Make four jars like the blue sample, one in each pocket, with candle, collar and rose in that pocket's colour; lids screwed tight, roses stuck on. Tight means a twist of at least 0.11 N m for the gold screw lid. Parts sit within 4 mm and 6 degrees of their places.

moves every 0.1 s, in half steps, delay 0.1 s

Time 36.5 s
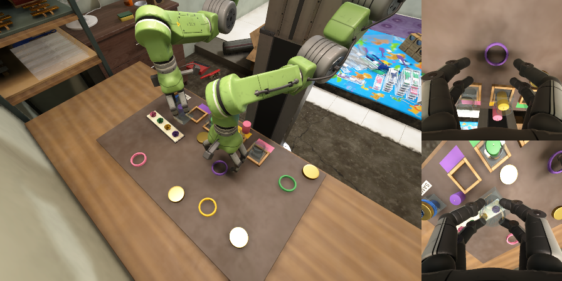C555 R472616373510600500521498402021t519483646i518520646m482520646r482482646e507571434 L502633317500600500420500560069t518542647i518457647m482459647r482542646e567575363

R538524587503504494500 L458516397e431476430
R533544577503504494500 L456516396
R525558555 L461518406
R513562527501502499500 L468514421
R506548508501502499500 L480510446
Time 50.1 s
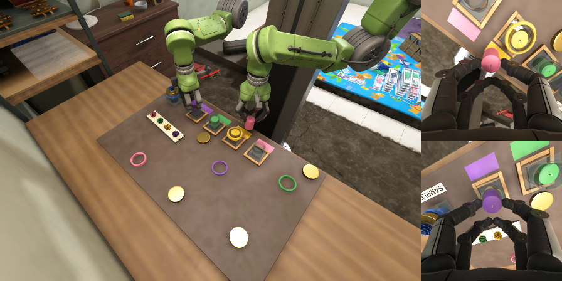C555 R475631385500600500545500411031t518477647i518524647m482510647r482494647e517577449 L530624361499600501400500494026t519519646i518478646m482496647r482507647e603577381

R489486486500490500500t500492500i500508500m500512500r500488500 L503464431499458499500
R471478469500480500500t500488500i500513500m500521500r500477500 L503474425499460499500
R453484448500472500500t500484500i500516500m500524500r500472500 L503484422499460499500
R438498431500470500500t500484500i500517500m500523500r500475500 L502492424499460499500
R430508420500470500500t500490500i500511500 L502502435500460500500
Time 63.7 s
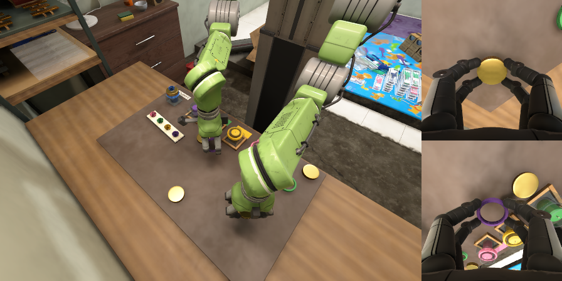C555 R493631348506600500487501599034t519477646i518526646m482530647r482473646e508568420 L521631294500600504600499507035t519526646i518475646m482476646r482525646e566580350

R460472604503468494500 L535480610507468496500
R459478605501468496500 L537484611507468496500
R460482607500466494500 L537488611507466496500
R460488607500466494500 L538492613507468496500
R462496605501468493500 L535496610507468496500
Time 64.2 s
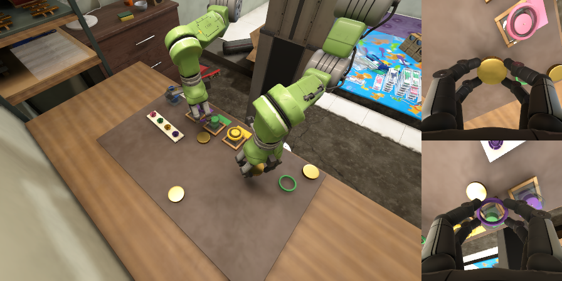C555 R483626372510599501461503592034t519477646i518526646m482530647r482473646e512566440 L530627320501600508594496533035t519526646i518475646m482476646r482525646e580585370

R466510589500468494500 L531504594507468496500
R474520570500470494500 L525510575506470494500
R485516538500480497500 L515508542504480496500
hold
hold
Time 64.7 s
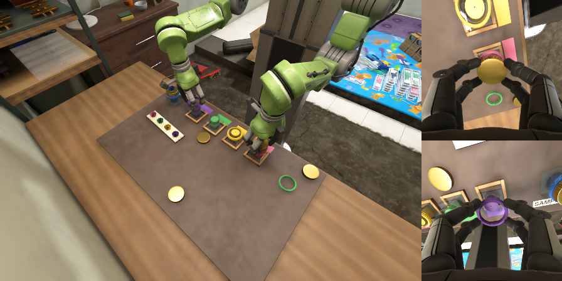C555 R478628387514599503444506583034t519477646i518526646m482530647r482473646e516564446 L535628336502599512585492551035t519526646i518475646m482476646r482525646e589586379

hold
R501500501
hold
R503500503
hold
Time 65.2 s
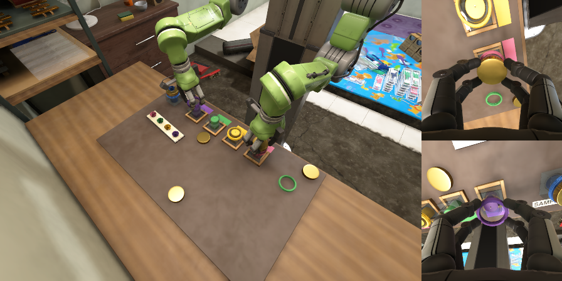C555 R478629387514599503444505583034t519477646i518526646m482530647r482473646e516564446 L535629336502599512585492551035t519526646i518475646m482476646r482525646e588586379

hold
hold
R501508499 L501508501
R501514499 L500514503
R507510501 L501512507
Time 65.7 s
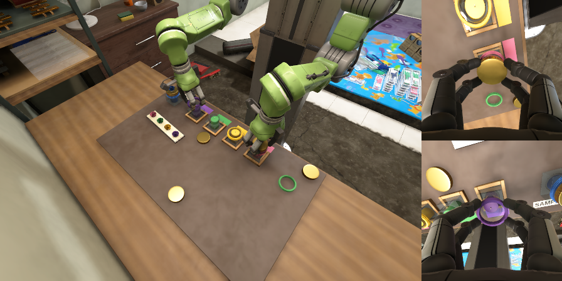C555 R478630386514599503444505583033t519477646i518526646m482530647r482473646e515565446 L535630336502599512586492551035t519526646i518475646m482476646r482525646e589586379

R511502503 L503504511499500501500
R511502503499500507500 L504502510493500501500
R507504504497500514500 L504502507486500503500
R507508504496500518500 L503504506483500503500
R506512503496500518500 L501504504486500503500
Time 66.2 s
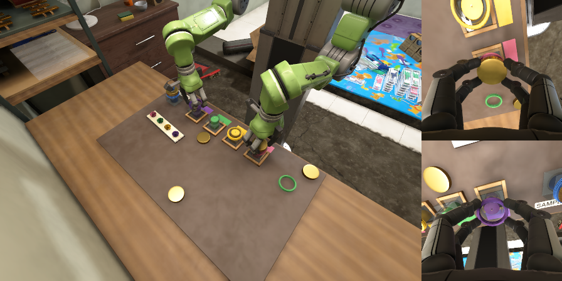C555 R479632387505600502444502583034t519476646i518526646m482530647r482473646e518565450 L535631337501600504586497552035t519526646i518475646m482476646r482525646e593586382

R503522503497500511500 L501506501490500502500
R499526501 L500504500496508501500
R499518501t499511497i501484495m501481495r501518495 L500504500500546500500
L500502500500586500500
L501502501500610500500
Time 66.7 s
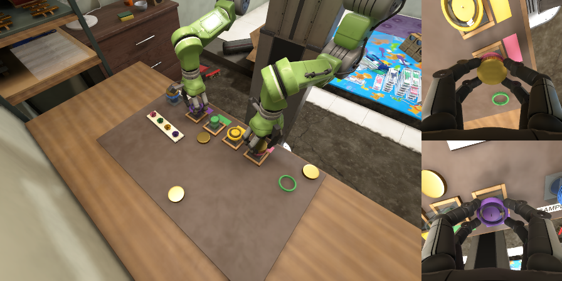C555 R479636387500600500444500583034t519476646i518526646m482529647r482473646e519567452 L535632337500600500599500513034t519525646i518475646m482476646r482525646e594586383

L501502501500616500500
L501502501500614500500
L501502501500614500500
L501502501500616500500
L501502501500616500500
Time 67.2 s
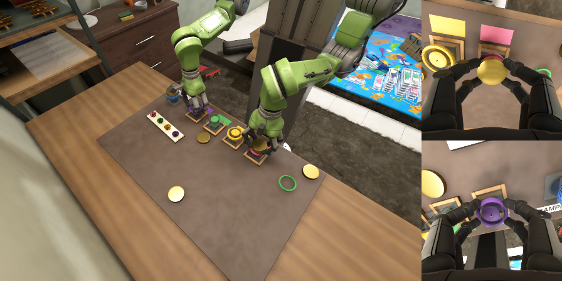C555 R479636387500600500444500583034t519476647i518526646m482529647r482473646e519567452 L535632337500600500562500421034t519525646i518475646m482476646r482525646e595586383

L503502500500616500500
L503502500500614500500
L503502500500614500500
L501502501500616500500t499491497i501515496m501515496r501484495
Ri501485496m501481495r501517495 L500502500500616500500i501515496m501515496r501484495
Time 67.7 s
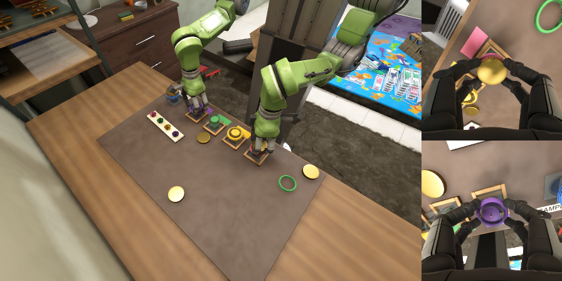C555 R479636387500600500444500583034t519476647i518526646m482529647r482473646e519567452 L535633337500600500474500403034t519525646i518475646m482476646r482525646e595585383

Ri501485496m501481495r501517495 L501502499500614500500i501515496m501515496r501484495
Ri501484496m501481495r501517495 L503502500500614500500i501515496m501515496r501484495
Ri501484496m501481495r501517495 L501502501500616500500i501515495m501515495r501484495
Ri501484496m501481495r501517495 L500502500500616500500i501515496m501516495r501484495
Ri501484495m501481495r501517495 L500502500500616500500i501515495m501516495r501484495e499500499
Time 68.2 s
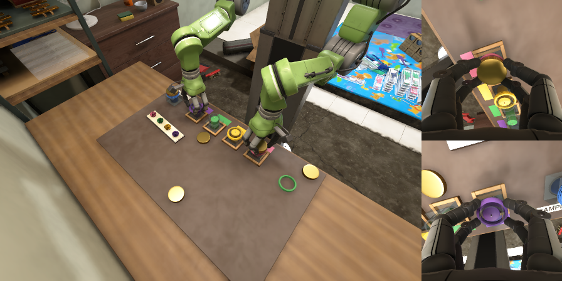C555 R479636387500600500444500583034t519476647i518526647m482529647r482472646e519567452 L535633337500600500404500473034t519525646i518475646m482476646r482525646e595583383

Ri501484495m501481495r501517495 L501502501500614500500i501515495m501515495r501484495
Ri501484495m501481495r501517495 L501502501500614500500i502515495m502515495r502484495
Ri501484495m501481495r501518495 L500502500501616499500i502515495m502515495r502484495
Ri501484495m501481495r501518495 L500502500501616499500i502515496m502515495r502484495
Ri501485495m501481495r501518495 L501502501500616500500i502515496m502515495r502484495
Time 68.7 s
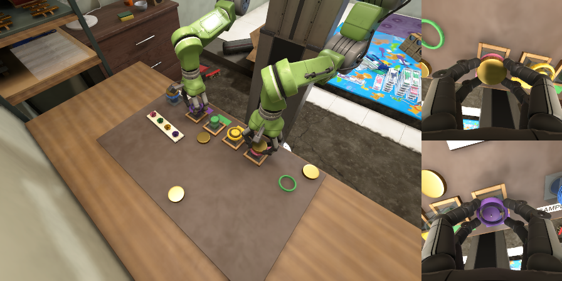C555 R479636387500600500444500583034t519476647i518526646m482529647r482473646e519567452 L535633337500600500427500568034t519525645i518475646m482475646r482525646e595582383

Ri501485495m501481495r501518495 L501502501501608501500i502515496m502515495r502484495
Ri501485496m501481495r501518495 L500502500500568500500i502515496m502515495r502484495
Ri501484496m501481495r501518495 L500502500500526500500i502516496m502515496r502484496
Ri501484496m501481495r501518495 L501502501500506500500i502516495m502515495r502484495
R500500500i501484495m501481495r501518495 Li502516495m502515495r502484495
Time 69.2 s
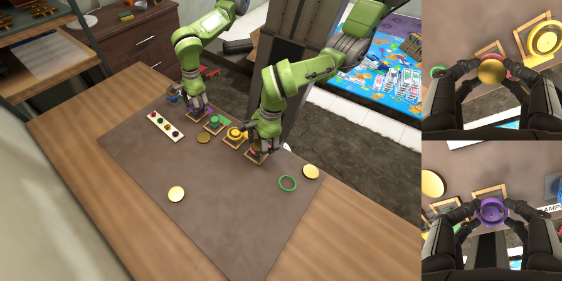C555 R479636387500600500444500583034t519476647i518526646m482529647r482473646e519567452 L535633337500600500470500595034t519525645i518475646m482475646r482525646e595581384

Rt499508498i501488497m501486497r501513497 Lt499494498i501512497m501512497r501488497
Rt500503499i500496499m500495499r500505499 L499498501t500498499i500504499m500504499r500496499
Rt500499500i500501500m500501500r500499500 L500494503t500501500i500499500m500499500r500501500
R501498501t500499500i500501500m500501500r500499500 Lt500501500i500499500m500499500r500501500
Rt500498500i500502500m500502500r500499500 Lt500501500i500498500m500498500r500501500
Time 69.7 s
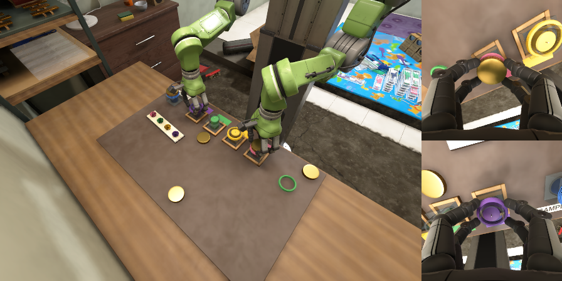C555 R479636387500600500444500583038t519474647i518528647m482531647r482470647e519567452 L535632337500600500470500595038t519527646i518473646m482473646r482527646e595581384

Rt500498500i500502500m500502500r500498500 L500498500t500502500i500498500m500498500r500502500
R500496500t500493500i500506500m500505500r500495500 L500498500500492500500t500505500i500495500m500494500r500506500
R501480499500496500500t499486500i500511500m500510500r500489500 L501498501500456500500m500494500r500506500
R503462494500492500500 L501500501500414500500t499503501
R507452476500490500500t499494500m500504500r500495500 L500500500500392500500t499502501m500498500
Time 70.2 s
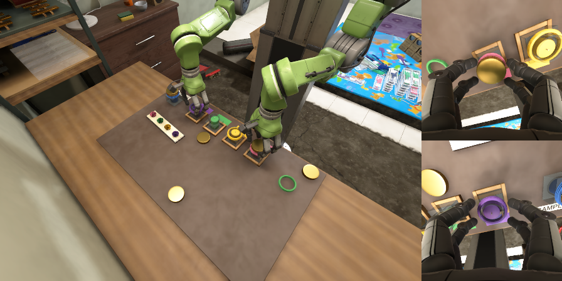C555 R480631386500600500441500581063t518460647i518539647m482541647r482461647e518566452 L535632337500600500434500575048t519532646i518468646m482467646r482533646e595581384

R511454457499488501500 L500498500500388500500
R516472440500488500500 L500500500500388500500
R519494432500488500500 L501500501500388500500
R519512429500488500500 L500500500500388500500
R518524431499488499500 L500500500500388500500
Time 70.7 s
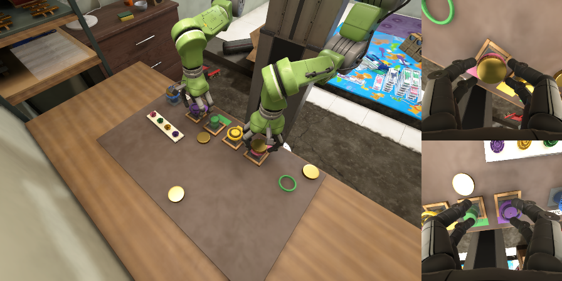C555 R484628369500600501432499573064t518460647i518540647m482541647r482460647e512566442 L535632337500600500401500484049t518533647i518468646m482467646r482533646e595583384

R516532435499488499500 L500500500500388500500
R518540442499488499500 L501500501500388500500
R514540455497486500500 L503498503501388499500
R510536470497488500500 L501498501501388499500
R504522487 L501498501500388500500
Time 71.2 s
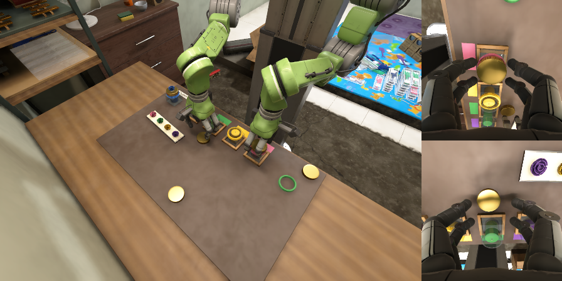C555 R487638356500600501425500566064t518460647i518540647m482541647r482460647e509569430 L535632337500600500462500407049t518533647i518468646m482467646r482533646e595584383

R503508497 L500500503500388500500
L500500503500388500500
R500498503500498500500 L501500501500388500500
L501498501500388500500
L500498500500388500500
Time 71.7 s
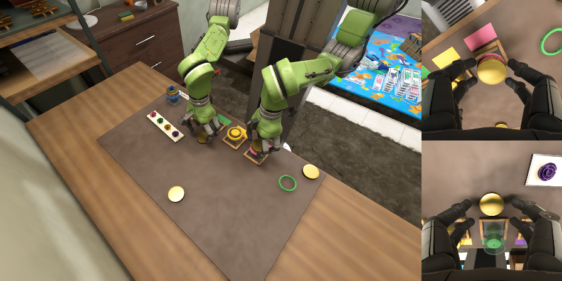C555 R487638356500600500424500565064t518460647i518540647m482541647r482460647e509569430 L535632337500600500559500419049t518533647i518468646m482467646r482533646e595585383

R501500501 L501500501500388500500
L501500501500388500500
L500498503500388500500
L500498503500388500500
L500500503500388500500
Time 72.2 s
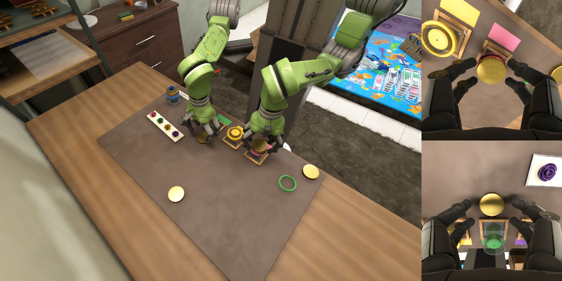C555 R487638356500600500424500565064t518460647i518540647m482541647r482460647e509569430 L535632337500600500600500508049t518533647i518468646m482467646r482533646e595586383

L501500501500396500500
L501498501500434500500
L501498501500474500500
hold
hold
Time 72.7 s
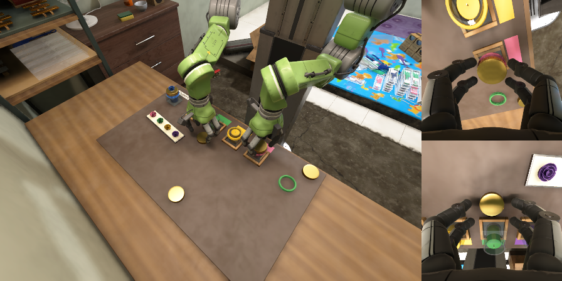C555 R487638356500600500424500565064t518460647i518540647m482541647r482460647e509569430 L535632337500600500589500546049t518533647i518468646m482467646r482533646e594586383

R501522501t500503500i500497500m500497500r500503500 L503502503t500497500i500502500m500503500r500498500
R501542501t500505500i500495500m500495500r500505500 Lt500495500i500504500m500505500r500495500
R501540501t500505500i500495500m500495500r500505500 Lt500495500i500504500
R501524501t500505500i500495500m500495500r500505500 Lt500495500i500504500m500505500r500495500
R500512503t500505500i500495500m500495500r500505500 L501500501t500495500i500504500m500505500r500495500
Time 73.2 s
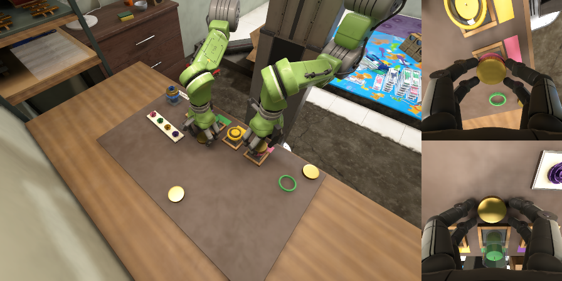C555 R487646356500600501424500565053t518466647i518535647m482535647r482465647e509572429 L535633337500600500589500546040t518527647i518471646m482472647r482528646e595586383

Rt500506500i500495500m500495500r500505500 Lt500498500i500504500m500505500r500495500
Rt500506500i500495500m500494500r500505500 Li500501500m500502500r500499500
Rt500506500i500495500m500494500r500505500 L501500501500508500500t500493498i500510498m500510497r500491498
Rt500506500i500495500m500494500r500506500 L501500501500546500500t500487496i500518495m500519494r500483495
Rt500506500i500495500m500494500r500505500 L501500501500586500500i500517495m500517495r500484495
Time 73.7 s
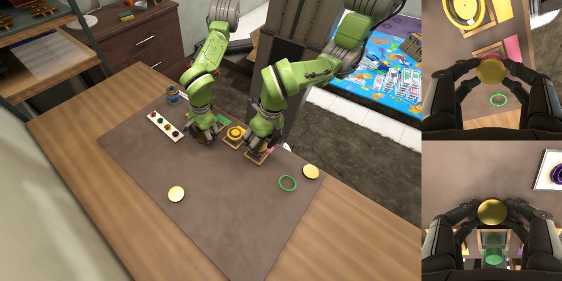C555 R487646356500600500424500565038t518474647i518528647m482528647r482473647e509572429 L535633337500600500597500525035t519525646i518474646m482474646r482525646e595586383

Rt500500499i500499500m500499500r500506500 L501500501500606500500i500516495m500517495r500484495
R501498501t500505498i500493498m500493498r500506498 L500500503500612500500t500487496i500518494m500519494r500482494
Rt500512496i500484495m500484495r500514495 L500500503500612500500t500485495i500521493m500522493r500480493
Rt500516495i500478493m500477492r500520493 L501500501500612500500m500522492r500479492
Rt500512496i500483495m500482494r500516495 L501500501500612500500i500521493
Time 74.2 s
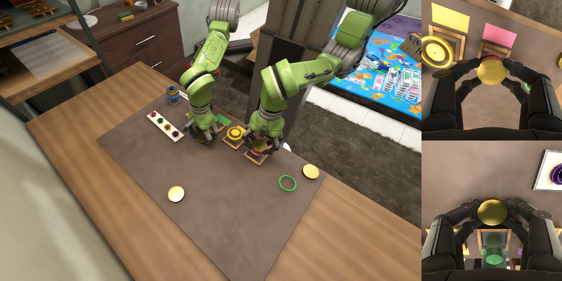C555 R487646356500600500424500565034t519476646i518526646m482526646r482476646e509572429 L535633337500600500580500440034t519524646i518475646m482475646r482524646e595586383

Rm500483495 L501500501500612500500t499485495
L503500503500612500500
L503500503500612500500
L501500501500612500500
L501500501500612500500
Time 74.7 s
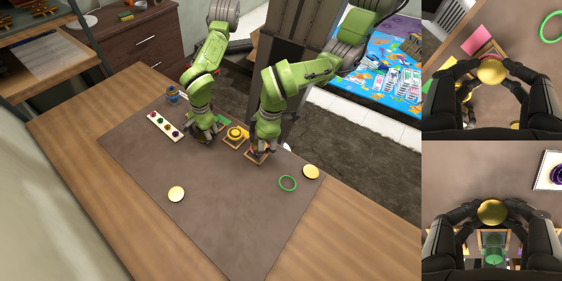C555 R487646356500600500424500565034t519476646i518526646m482526646r482476646e509572429 L535633337500600500481500402034t519524646i518475646m482475646r482524646e595584383

L501500501500612500500
L501500501500614500500
L501500501500612500500
L503500503500612503500
L501500501501612501500
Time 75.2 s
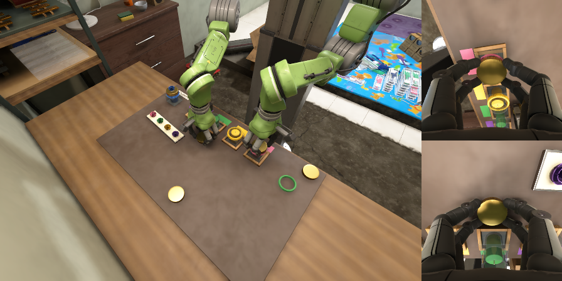C555 R487646356500600500424500565034t519476646i518526646m482526646r482476646e509572429 L535633337500600500406500465034t519524646i518475646m482475646r482524646e595583384

L501500501500612500500
L501500501500612500500
L501500501499612501500
L501500501499612501500
L501500501500612500500
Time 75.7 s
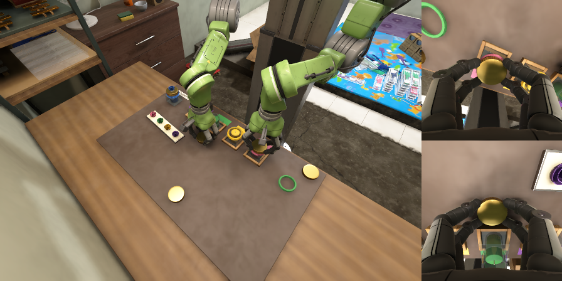C555 R487646356500600500424500565034t519476646i518526646m482526646r482476646e509572429 L535633337500600500421500562034t519524646i518475646m482475646r482524646e596581384

L501500501500612500500
L501500501500606500500t499490497i501515496m501514496r501487496
L501500501500568500500t499488496i501517495m501516495r501484495
L501500501500528500500t497488496i501520494m501518495r501480494
Lt497487496i501521493m501522493r501476492
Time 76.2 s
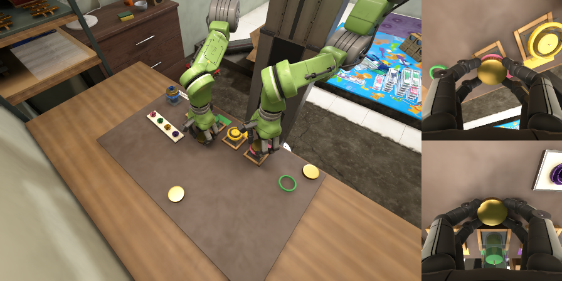C555 R487646356500600500424500565034t519476646i518526646m482526646r482476646e509572429 L535633337500600500470500595031t521522646i518476646m482475646r482526646e596579384

Li501520493m501522493r501476492
R501496501 Lt499490497i501515495m501517495r501482494
R501478501500502500500t499510497i501486496m501485496r501514496 L503500503t499497499i500505499m500506499r500494499
R501458504500504497500i501486496m501486496r501513496 L503498503t500501500i500499500m500499500r500501500
R497442514501504496500t499509497i501487496m501487496r501512496 Lt500502500i500499500m500499500r500501500
